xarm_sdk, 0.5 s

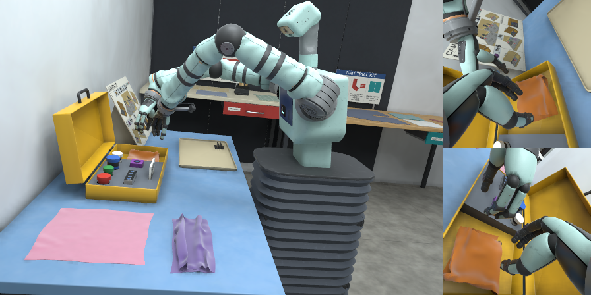R 618 -94 132, 6 -2 -100, 44 90 0, 34, tips 13 16 105, 18 63 106, 3 63 106. L 555 -22 133, 6 2 -100, -48 88 -1, 34, tips 13 -16 104, 18 -62 106, 4 -63 105. Base. Camera 453 1308 488, -9 -96 -28, -99 7 11
right.set_servo_cartesian([618.4, -94.3, 132.0, 179.7, 3.6, 154.1])
right.set_gripper_position(357)
right.move_thumb(12.6, 16.1, 104.7)
right.move_index(17.7, 62.5, 105.6)
right.move_middle(3.1, 62.6, 105.7)
left.set_servo_cartesian([554.8, -21.5, 132.8, -179.5, 3.7, -151.3])
left.set_gripper_position(358)
left.move_thumb(12.6, -16.0, 104.3)
left.move_index(17.7, -62.5, 105.5)
left.move_middle(3.7, -62.7, 105.4)
base.move(0.0, 0.0, 0.0)

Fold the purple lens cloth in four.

right.set_servo_cartesian([588.7, -49.4, 139.7, 180.1, 2.4, 138.4])
right.set_gripper_position(358)
right.move_thumb(12.8, 16.4, 104.7)
right.move_index(17.7, 61.9, 105.6)
right.move_middle(3.2, 62.0, 105.6)
left.set_servo_cartesian([539.0, 63.0, 141.2, -179.9, 2.3, -135.6])
left.set_gripper_position(360)
left.move_thumb(12.7, -16.1, 104.3)
